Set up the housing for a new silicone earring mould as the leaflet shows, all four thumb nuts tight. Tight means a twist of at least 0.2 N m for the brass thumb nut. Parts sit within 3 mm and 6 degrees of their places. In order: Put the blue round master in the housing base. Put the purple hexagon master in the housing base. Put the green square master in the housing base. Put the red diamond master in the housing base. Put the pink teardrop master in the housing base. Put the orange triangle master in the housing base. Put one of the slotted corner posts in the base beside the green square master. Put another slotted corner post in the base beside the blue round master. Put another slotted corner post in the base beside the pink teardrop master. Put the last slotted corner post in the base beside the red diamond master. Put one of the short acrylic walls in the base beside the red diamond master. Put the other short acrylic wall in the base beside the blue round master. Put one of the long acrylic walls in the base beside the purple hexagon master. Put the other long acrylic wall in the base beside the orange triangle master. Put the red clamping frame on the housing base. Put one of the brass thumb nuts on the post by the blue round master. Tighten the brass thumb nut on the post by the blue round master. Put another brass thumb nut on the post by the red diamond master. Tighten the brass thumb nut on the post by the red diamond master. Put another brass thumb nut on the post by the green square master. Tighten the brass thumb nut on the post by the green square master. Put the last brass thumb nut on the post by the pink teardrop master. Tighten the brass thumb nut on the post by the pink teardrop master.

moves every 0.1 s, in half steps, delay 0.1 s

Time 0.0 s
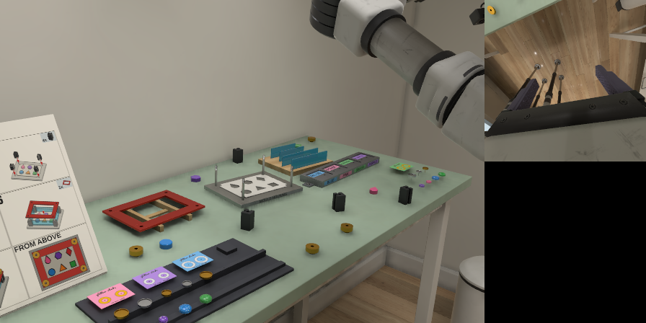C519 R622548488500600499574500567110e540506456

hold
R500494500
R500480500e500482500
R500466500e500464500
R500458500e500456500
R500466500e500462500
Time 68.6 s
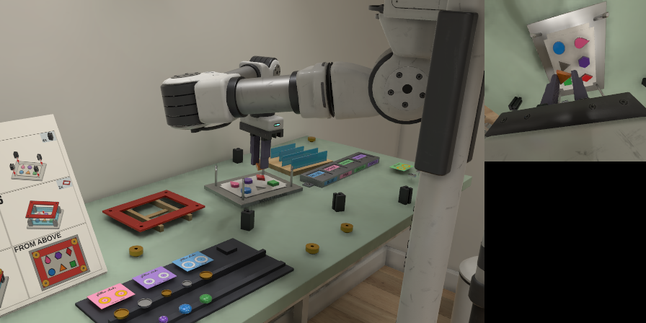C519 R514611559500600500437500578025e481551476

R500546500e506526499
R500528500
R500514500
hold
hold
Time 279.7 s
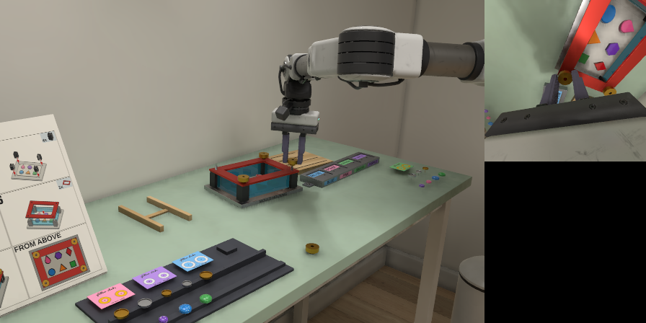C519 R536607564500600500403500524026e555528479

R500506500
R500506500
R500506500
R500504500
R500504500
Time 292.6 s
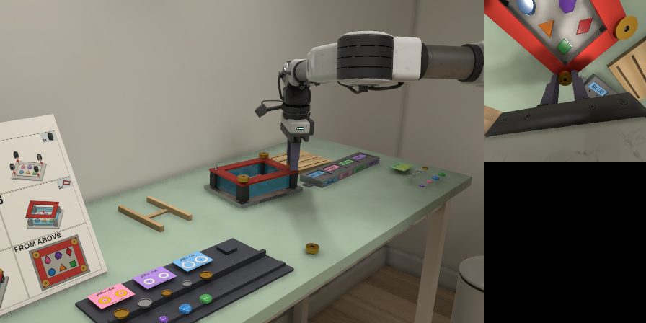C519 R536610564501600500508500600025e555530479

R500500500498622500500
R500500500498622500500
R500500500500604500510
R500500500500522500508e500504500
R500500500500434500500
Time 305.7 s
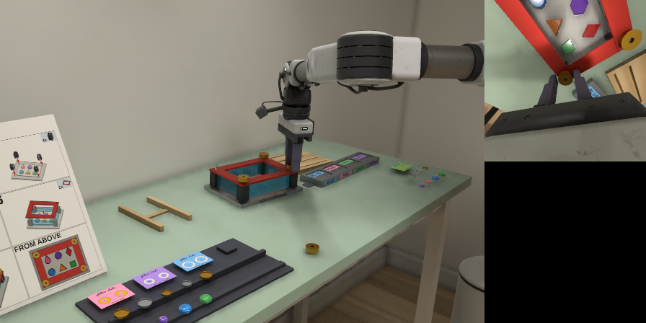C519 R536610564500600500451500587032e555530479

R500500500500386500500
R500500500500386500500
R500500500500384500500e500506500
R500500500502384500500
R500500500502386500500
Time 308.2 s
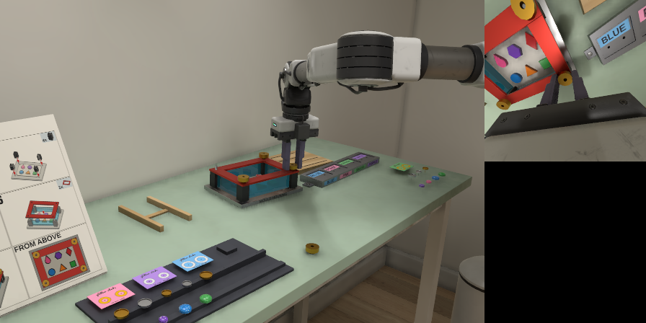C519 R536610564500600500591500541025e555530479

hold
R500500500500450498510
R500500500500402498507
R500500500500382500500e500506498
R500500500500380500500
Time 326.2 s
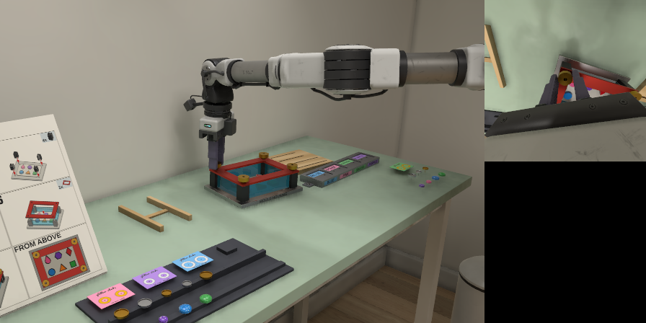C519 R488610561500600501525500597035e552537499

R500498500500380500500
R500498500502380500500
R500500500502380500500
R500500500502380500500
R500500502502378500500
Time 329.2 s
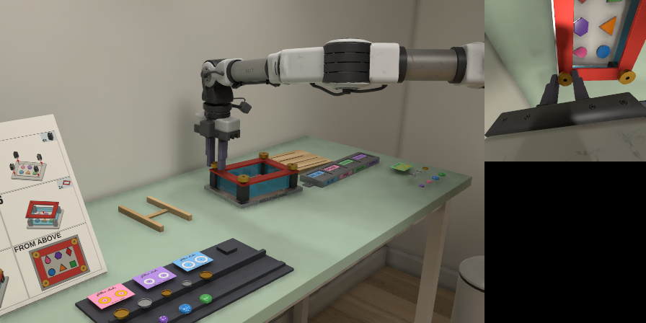C519 R488610561500600500570500428026e552535500

R500500500498622502500
R500500500498622500500
R500500500498620500500
R500500500498620500500
R500500500498620500500
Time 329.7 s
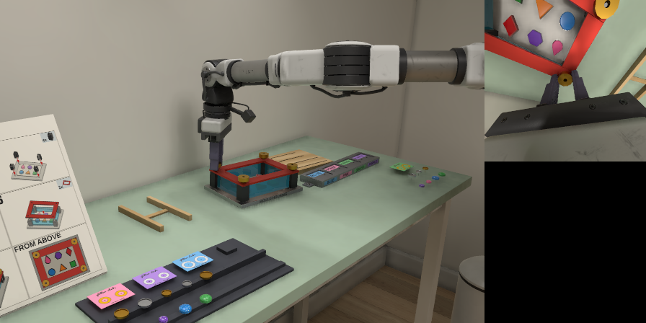C519 R488611561500600500458500409026e552536499

R500500500498622500500
R500500500498622500500
R500500500498620500500
R500500500498620500500
R500500500500620500500
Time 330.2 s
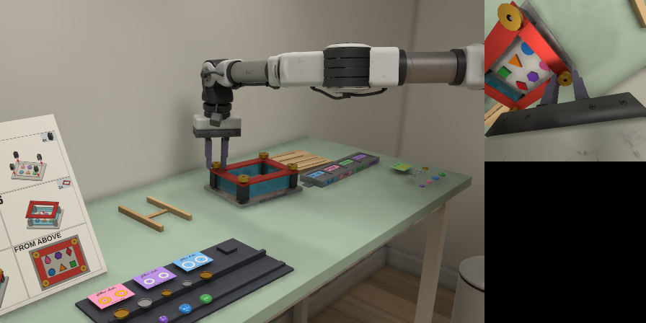C519 R488611561500600500400500497026e552537499

R500500500500620500500
R500500500500622502500
R500500500498622502500
R500500500498620500500
R500500500498620500500
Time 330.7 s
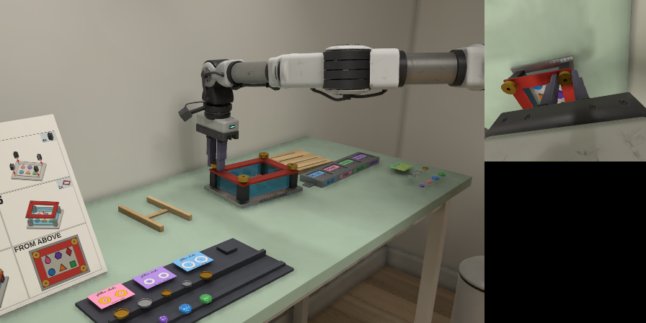C519 R488611561500600500452500588026e552537499

R500500500498620500500
R500500500498620500500
R500500500498614500500
R500500500498572500500
R500500500500528500500
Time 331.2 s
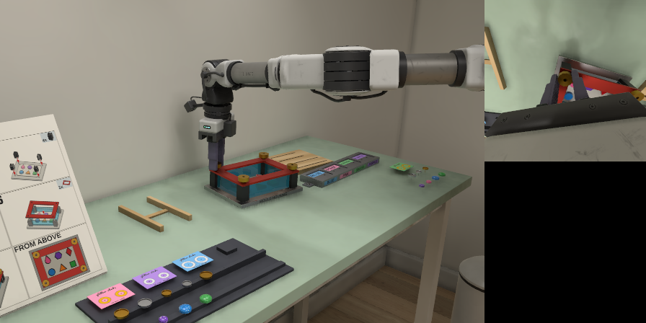C519 R488611561500600500545500589026e552538499

hold
hold
R500500500500450500510
R500500500500402500507
R500500500500382500500
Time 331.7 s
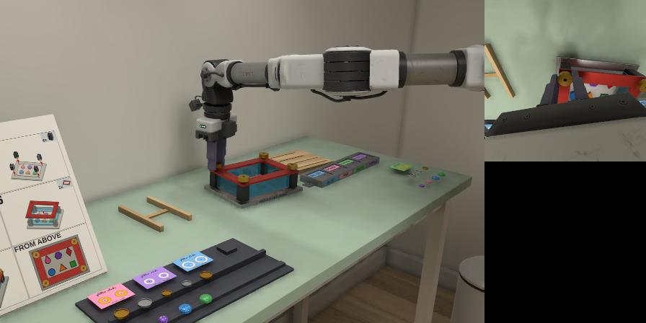C519 R488611561500600500545500589026e552538499

R500500500502380500500
R500500500502378500500
R500500500502378500500
R500500500502380500500
R500500500502380500500
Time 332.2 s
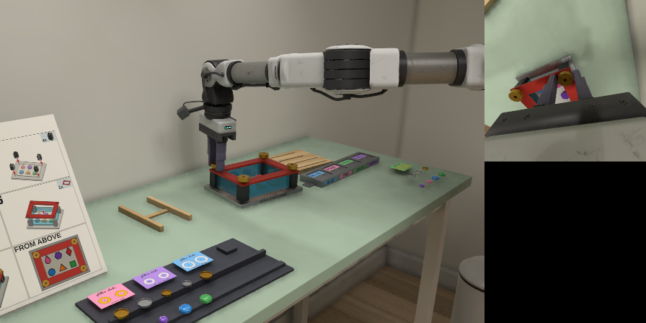C519 R488611561500600500441500581033e552537499

R500498500500380500500
R500498500500380500500
R500500500502380500500
R500502500502378500500
R500500500502378500500
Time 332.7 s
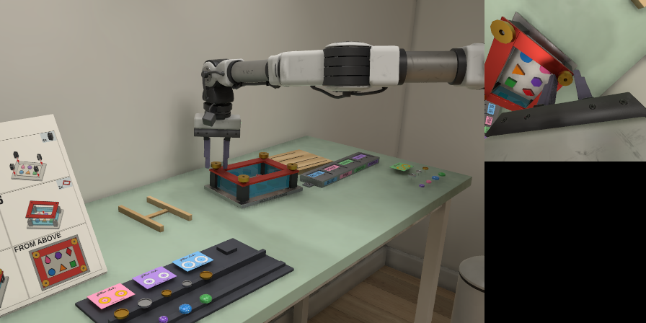C519 R488611561500600500401500484033e552536499

R500500500502380500500e500506498
R500500500502380500500
R500502500502380500500
R498500500502380500500
R500500500500380500500
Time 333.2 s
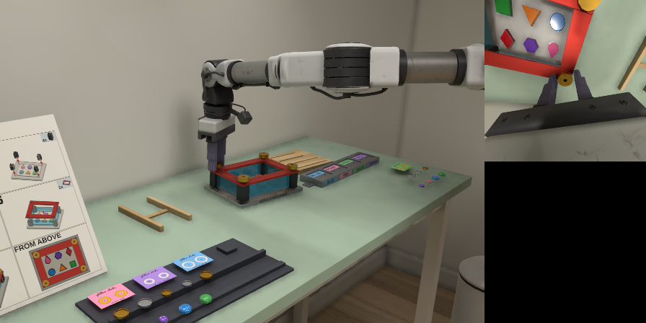C519 R488611561500600500469500405033e552536499

R500500500500378498500
R500500500502378500500
R500500500502380500500
R500500500502380500500
R500500500502380500500
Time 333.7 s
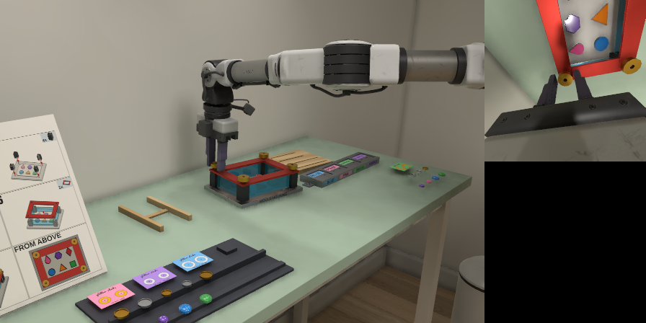C519 R488611561500600500571500430033e552535499

R500500500500380500500
R500498500500380498500
R500498500502396500486
R500500498502476500500
R500502498500564500500
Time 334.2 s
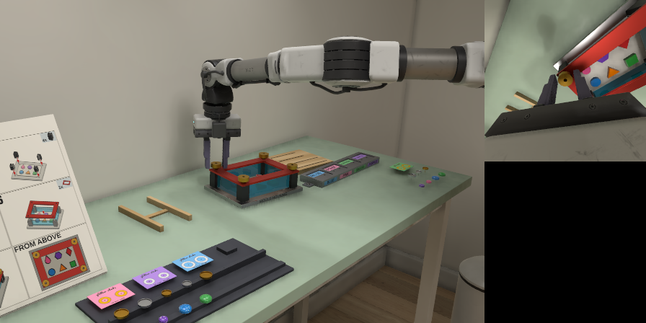C519 R488611561500600500595500530033e552534499

R500502500498612500500
R500502500498620500500
R500502500498620500500
R500502500498622500491
R500502500498622500500
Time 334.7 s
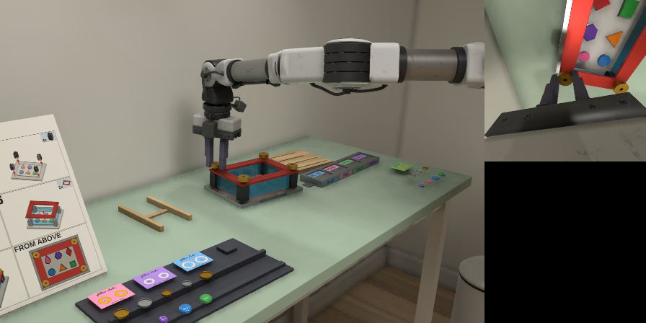C519 R488611561500600500577500437026e552535500

R500500500500620500500
R500500500500620500500
R500502500498620500500
R500502500498622502500
R500502500498622500500
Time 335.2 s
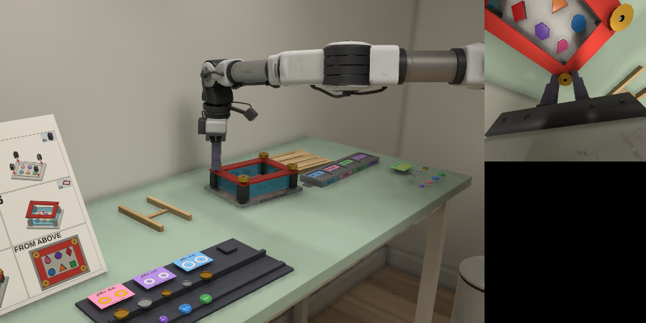C519 R488611561500600500490500401026e552536499

R500500500498620500500
R500500500498620500500
R500500500498620500500
R500500500498620500500
R500500500498622500500
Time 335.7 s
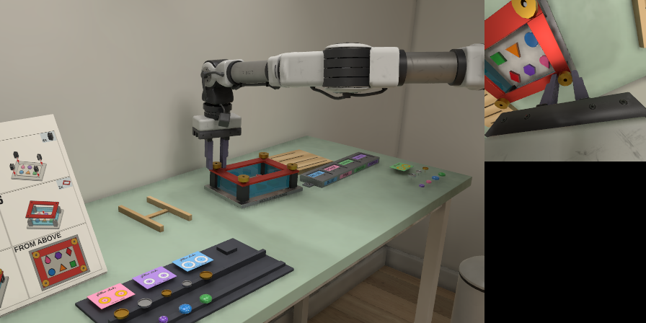C519 R488611561500600500407500464026e552537499

R500500500500622500500
R500500500500620500500
R500500500498620502500
R500500500498620502500
R500500500498620500500
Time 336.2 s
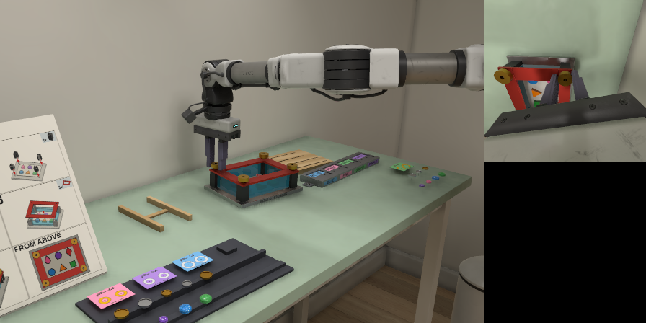C519 R488611561500600500434500575026e552537499

R500500500498622500500
R500500500498622500500
R500500500498620500500
R500500500498604500510
R500500500500524500506
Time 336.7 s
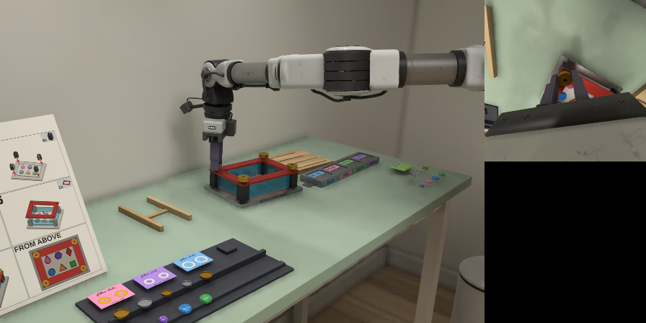C519 R488611561500600500526500596026e552538499

R500500500500434500500
R500500500500388500500
R500500500502380500500
R500500500502380500500
R500500500502380500500
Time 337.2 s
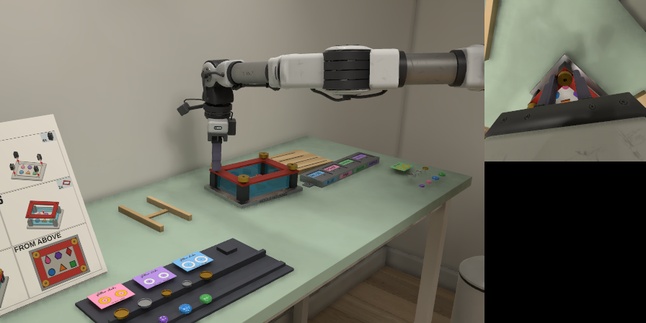C519 R488611561500600500481500598032e552538499

R500500500502380500500
R500500500502378500500
R500500500502378500500
R500500500502380500500
R500500500502380500500
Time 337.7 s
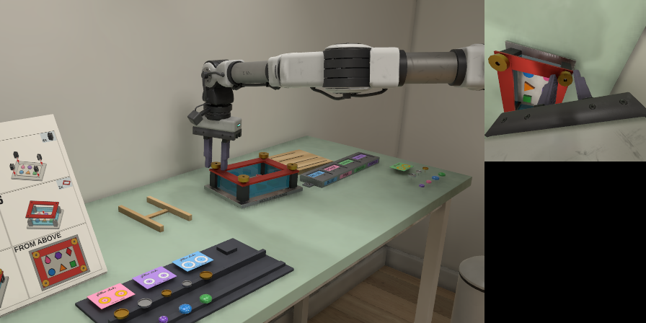C519 R488611561500600500404500527032e552537499

R500500500502380498500
R500500500502380498500
R500500500500380500500
R500500500500380500500e502504498
R500500500502380500500
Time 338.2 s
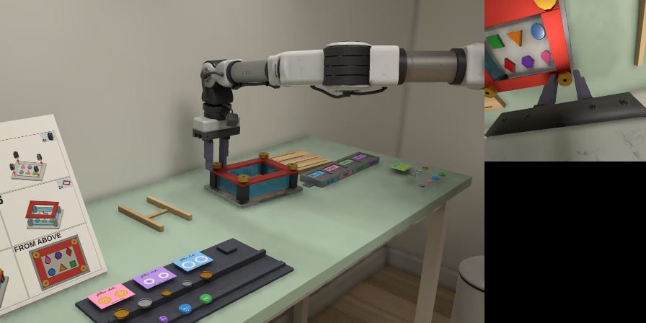C519 R488611561500600500440500420032e552536499

R500502498502378500500
R500500500500378500500
R500500500500380500500
R500500502502380500500
R500500500502380500500
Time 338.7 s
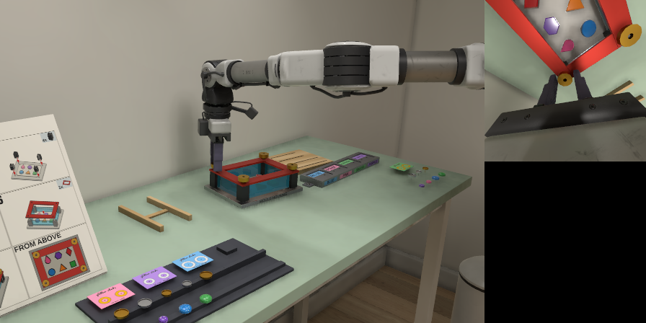C519 R488611561500600500535500406032e552536499

R500500500502380500500
R500500500502380500500
R500500500500380500500
R500500500500378498500
R500498500502386500500
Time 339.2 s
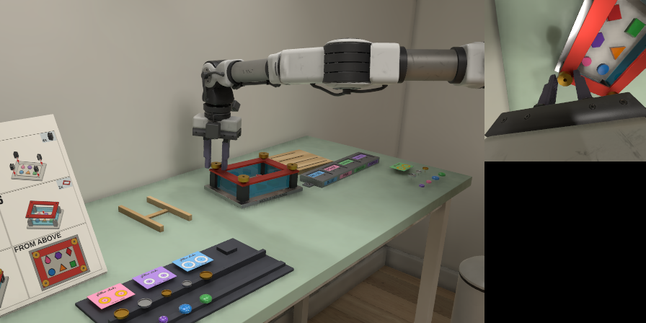C519 R488611561500600500599500488032e552535499

R500498500502428500500
hold
R500502500500496500500
hold
hold
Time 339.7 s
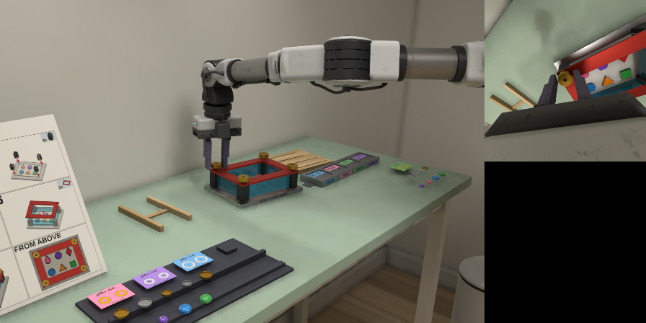C519 R488611561500600500591500541032e552534500

R500500500498550500486
R500500500498598500500
R500500500498618500500
R500500498500620500500
R500500500500622500500
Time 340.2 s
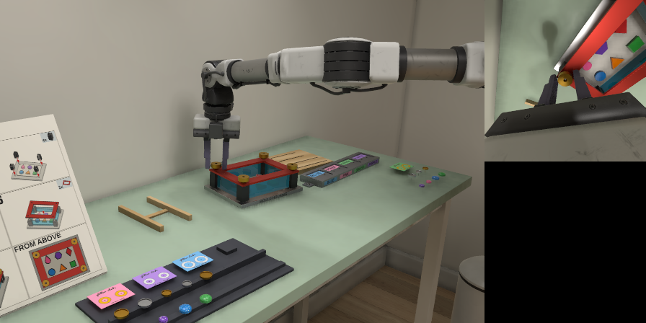C519 R488611561500600500599500486027e552535500

R500500500498622500500
R500500500498620500500
R500500500498620500500
R500500500498620500500
R500500500498622500500
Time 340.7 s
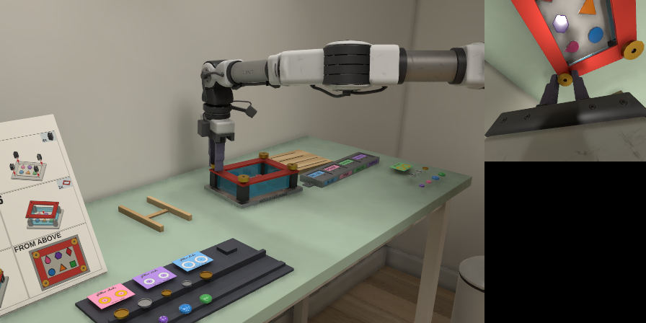C519 R488611561500600500533500405026e552536499

R500500500498622500500
R500500500498620500500
R500500500498620500500
R500500500498620500500
R500500500498622502500
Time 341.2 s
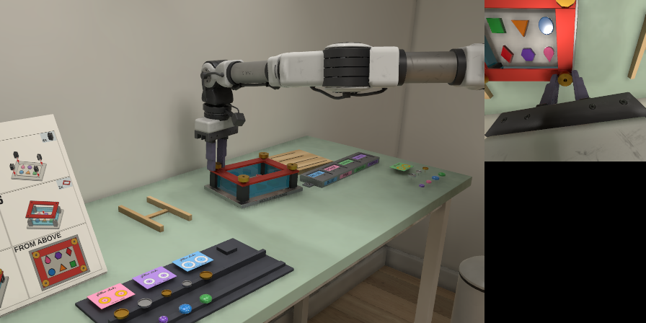C519 R488611561500600500423500436026e552537500

R500500500500622502500
R500500500500620500500
R500500500498620500500
R500500500498620500500
R500500500498622500500
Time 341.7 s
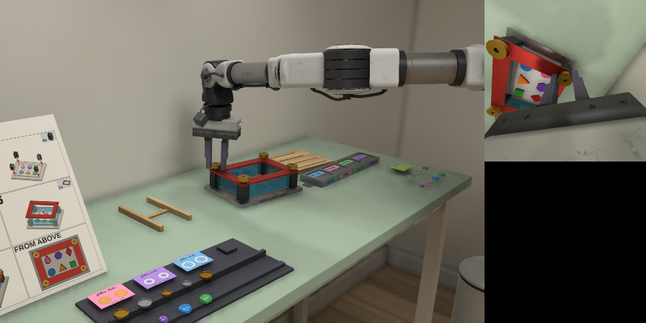C519 R488611561500600500405500530026e552537499

R500500500498622500500
R500500500498616500500
R500500500498588500500
R500500500500558500500
R500500500500542500500
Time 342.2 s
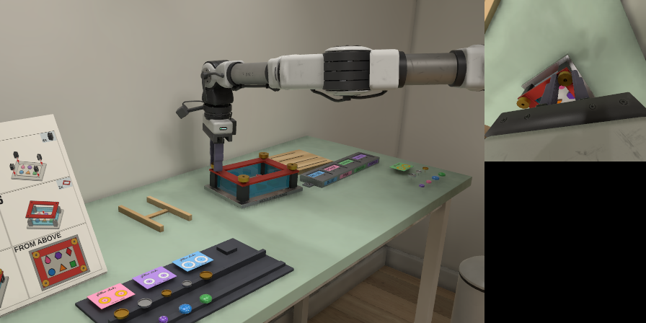C519 R488611561500600500475500597026e552538499

R500500500500540500500
R500500500500540500500
R500500500498546500500
R500500500498572500500
R500500500498586500510
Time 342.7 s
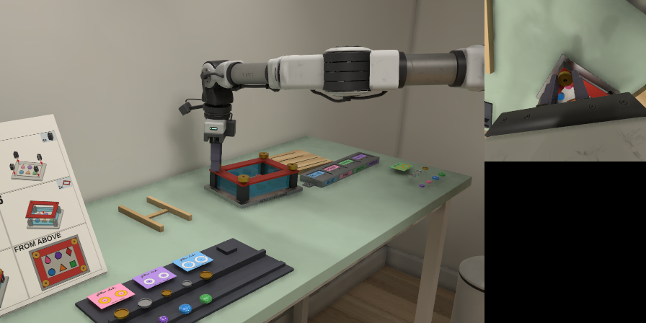C519 R488611561500600500514500599026e552538499

R500500500500520500506
R500500500500434500500
R500500500500388500500
R500500500500380500500
R500500500502380500500
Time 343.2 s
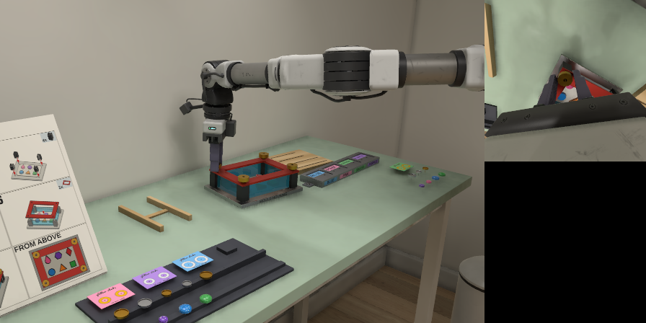C519 R488611561500600500504500600032e552538499

R500498500502380500500
R500498500502378500500
R500500500500378500500
R500500500500380500500
R500500500502380500500
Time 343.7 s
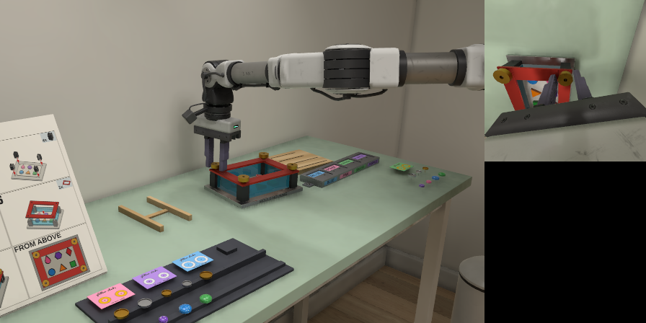C519 R488611561500600500412500548032e552537499

R500500500502380500500
R500500500502380500500
R498500500502380500500e498504502
R500500500502378500500
R500500500500378500500
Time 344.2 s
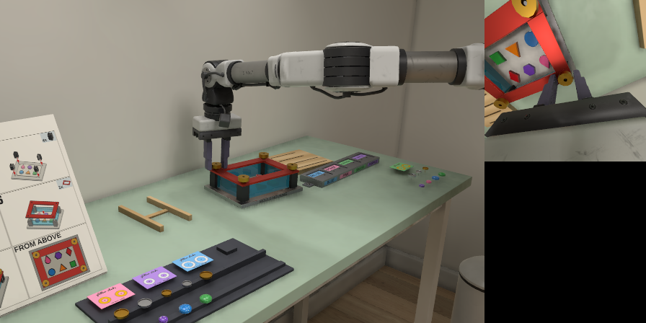C519 R488611561500600500417500444032e552537499

R500500500500380500500
R500500500502380500500
R500500500502380500500
R500500500502380500500
R500500500502380500500
